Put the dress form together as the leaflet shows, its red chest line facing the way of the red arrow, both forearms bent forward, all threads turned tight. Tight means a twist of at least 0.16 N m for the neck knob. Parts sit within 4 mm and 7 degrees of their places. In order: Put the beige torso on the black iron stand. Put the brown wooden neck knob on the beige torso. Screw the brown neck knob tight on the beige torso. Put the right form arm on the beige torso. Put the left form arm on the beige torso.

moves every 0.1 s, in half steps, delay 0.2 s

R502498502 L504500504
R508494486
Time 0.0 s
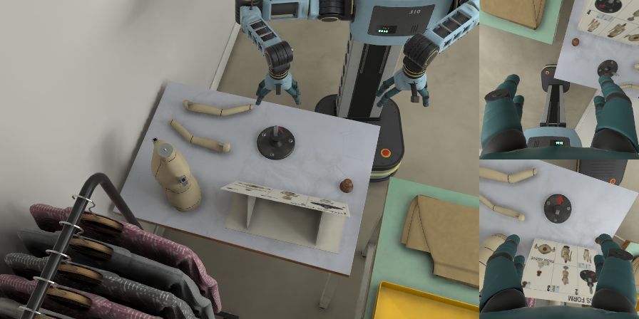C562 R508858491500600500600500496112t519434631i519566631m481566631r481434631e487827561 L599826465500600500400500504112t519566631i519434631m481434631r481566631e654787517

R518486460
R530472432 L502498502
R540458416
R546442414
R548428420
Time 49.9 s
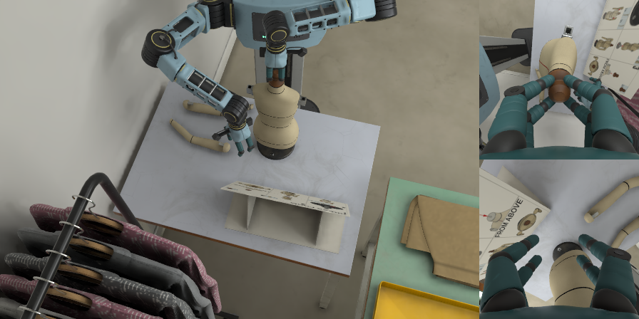C562 R474894469500600500453500588057t518463631i519536631m481536631r481463631e416814512 L507836499501600500471500404012t519514630i519486630m481488630r481514630e581784517

L502498502500626500500
L502498502500626500500
L502498502500626500500e500530474
L502498504500626500500
L502498504500626500500
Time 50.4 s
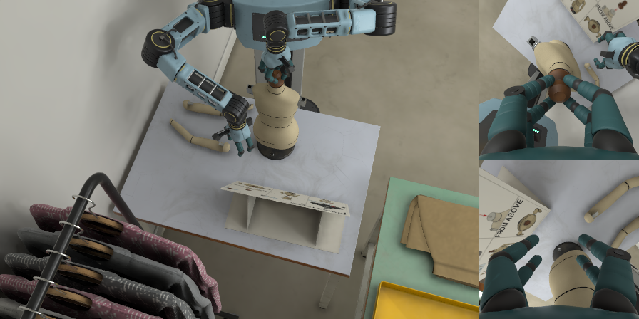C562 R474894469500600500453500588057t518463631i519536631m481536631r481463631e416814513 L507836499500600500405500470012t520514630i519486630m481489630r481513630e582791510

L502498504500626500500
L502498502500626500500
L502498502500626500500e496528482
L502498504500626500500
L502498504500626500500i501518492m501514494r501484493e496510494
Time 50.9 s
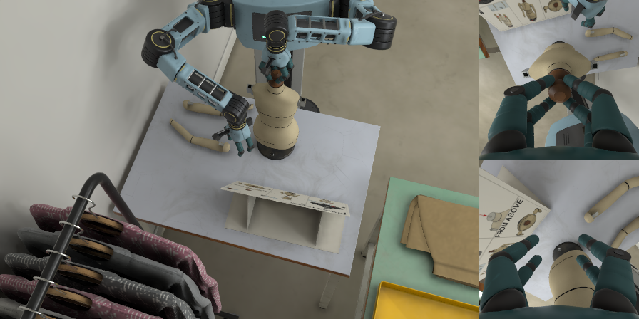C562 R474894469500600500453500588057t518463631i519536631m481536631r481463631e416814512 L507836499500600500422500563012t520514630i519486630m481489630r481513630e581799505

L500500504500626500500e496508496
L500498502500626500500e498496502
L502498502500628498500e498502498
L502498502500628498500e500496502
L502500502500626500500
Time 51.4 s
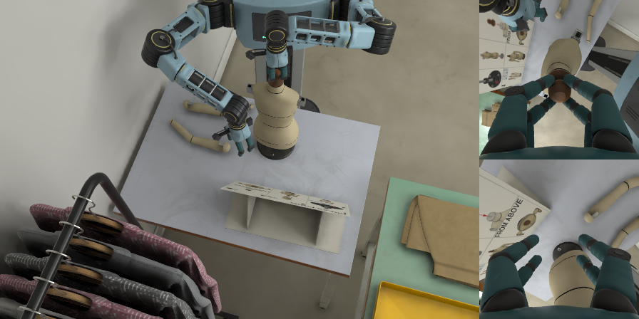C562 R474894469500600500453500588057t518463631i519536631m481536631r481463631e416814513 L507836499500600500508500600012t520514630i519486630m481489630r481513630e581800505

L502498502500626500500e496514492
L502498504500602500500t498490496i501518492m501514494r501485493
L502498504500562500500i501518492m501514494r501485493
Li501518491m501514494r501485493
Li501518491m501514494r501485493
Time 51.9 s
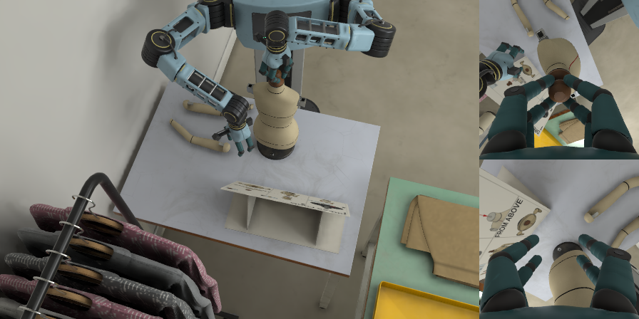C562 R474894469500600500453500588057t518463631i519536631m481536631r481463631e416814513 L507836499500600500579500561012t519514630i519486630m481489630r481513630e580802503

Li502518491m502514493r502485493
Li502518492m502514494r502485493
Lt499495498i501510496m501507497r501492497
Lt501500500i500500501m500500501r500501500
Lt500502500i500498500m500498500r500502500
L502500502500498500500t500504500i500496500m500496500r500504500
L502500502500474500500t499504500e502478512
L502500502500430500500r500503500e506462522
L502498504500392500500t500501500m500498500
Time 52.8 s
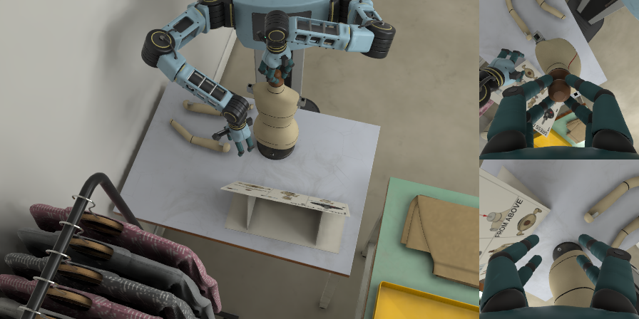C562 R474894469500600500453500588057t518463631i519536631m481536631r481463631e416814513 L507836499500600500579500562019t520518630i519482631m481485631r481516630e580802504

L502498504500374500500t500499500
L502498502500370500500t500499500e504466524
L502498502498368500500
L502498502498368502500m500501499
L502498504498368502500e502466526
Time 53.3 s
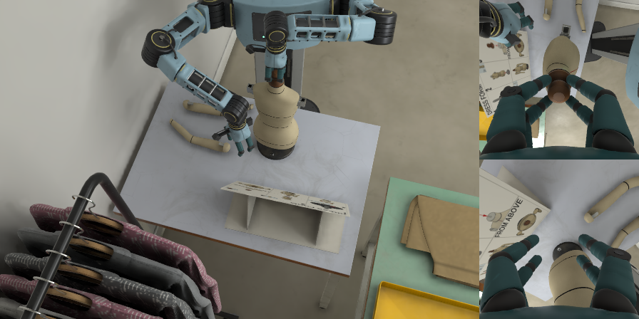C562 R474894469500600500453500588057t518463631i519536631m481536631r481463631e416814512 L507836499501600500499500600020t519518630i519481631m481483631r481518630e581793509

L502500502500368502500t500501500i500499500m500498500r500501500
L502498502500368500500m500497500
L500498502500368500500
L500498502498368500500t500502500i500499500r500502500
L502500504498368500500t499502501m500499501
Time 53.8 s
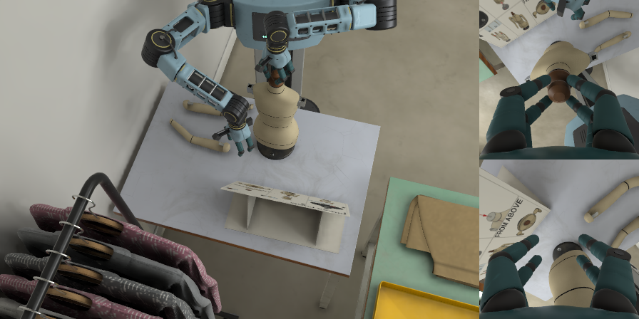C562 R474894469500600500453500588057t518463631i519536631m481536631r481463631e416814512 L507836499500600500414500551022t519519630i519480631m481481630r481519630e581786515

L502500504498368500500m500499501
L502498502500368500500r500501501e490468538
L502498502500368500500
L502498502500368500500
L502498504498368500500e482468544
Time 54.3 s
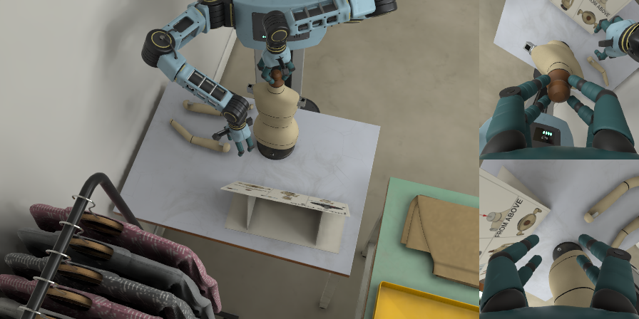C562 R474894469500600500453500588057t518463631i519536631m481536631r481463631e416814512 L507836499500600500412500452025t518521631i519480631m481479631r481521631e580779523

L502498502498368500500
L502498502498368500500e486484526
L502498502500368500500e496498504
L502500502500368500500e500502496
L502500500500368500500e498500500
